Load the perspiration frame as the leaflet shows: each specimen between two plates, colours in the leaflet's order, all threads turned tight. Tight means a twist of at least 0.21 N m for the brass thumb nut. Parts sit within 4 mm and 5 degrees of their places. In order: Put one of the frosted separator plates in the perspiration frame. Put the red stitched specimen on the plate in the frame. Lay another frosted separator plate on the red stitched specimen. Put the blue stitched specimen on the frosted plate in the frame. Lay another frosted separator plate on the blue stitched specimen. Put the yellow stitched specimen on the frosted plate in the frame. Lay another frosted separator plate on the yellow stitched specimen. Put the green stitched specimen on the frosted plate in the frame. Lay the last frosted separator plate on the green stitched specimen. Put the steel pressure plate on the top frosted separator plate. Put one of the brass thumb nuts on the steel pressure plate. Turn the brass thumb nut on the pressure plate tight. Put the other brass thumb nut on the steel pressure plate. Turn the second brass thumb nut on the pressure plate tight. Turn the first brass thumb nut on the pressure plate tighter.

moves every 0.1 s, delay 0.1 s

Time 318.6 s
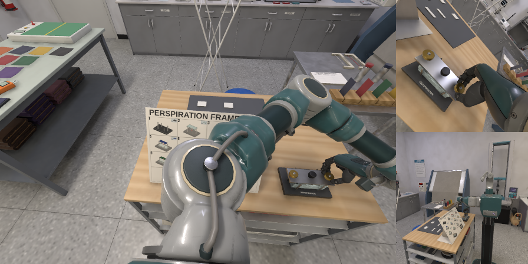C550 R618640314499600500489500599020t515529624i524565625m506563625r490542557l478540551e559563330 E414550

R499499501501539499500
R499499501501540499500
R499499502500540500500
R500499502500540500500
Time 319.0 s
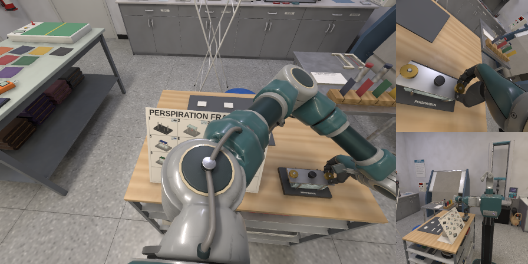C550 R618640314500600500543500590020t515528624i523564625m506562625r490542556l478541551e551560337 E414550

R500499502501539500500
R499499501501531499500t502518495i499492498m500494498
R500499501501516499500t501500500i500501500m500501500
Rt501499500
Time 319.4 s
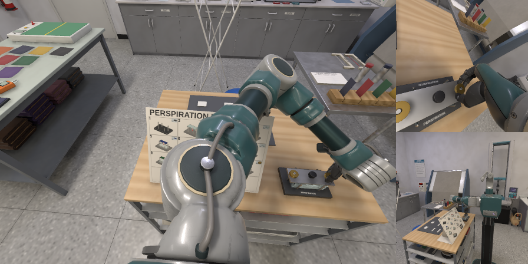C550 R618640314500600500580500560021t512527624i523564625m506563625r490542556l478541551e544558343 E414550

R500499501500501500500t502499500i500502500m500501500
Rt502500500i500503500m500502500
Rt502500500i500504500m500503500
Rt503495499i500508500m500509500r500500503l500500502
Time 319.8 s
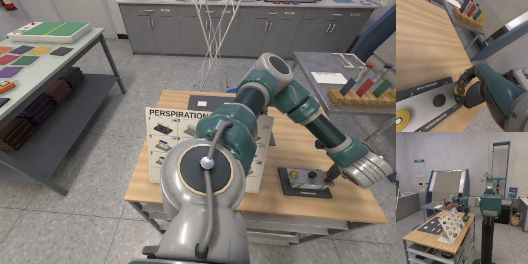C550 R618640314499600500581500559027t513523625i523566625m506564625r490542556l478541551e543558343 E414550

Rr500499504l500499503
Rr500497504l501498506
Rt500499500r500498505l500499503
R499499498500490500500t500501500r500500504l500500502
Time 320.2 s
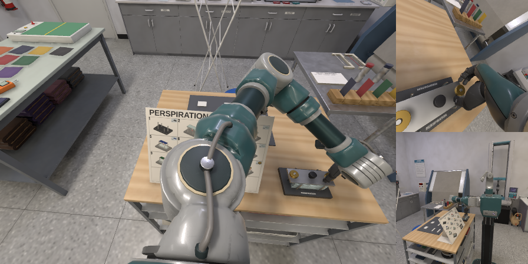C550 R618640314500600500581500559040t515518624i523573625m506573625r490540560l478540555e543558343 E414550

R499500499500471500500r500500504l500500502
R499500498500457500500
R499500498500452500500r500500502
R498499498500451500500l500500502
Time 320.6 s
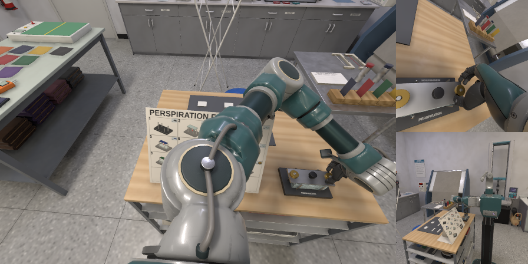C550 R618640314500600500556500583039t515519624i523573625m506573625r490540565l478540557e550560338 E414550

R498499499500451500500
R499499499500451500500
R499500499500451500500l501500501
R498500498500451500500
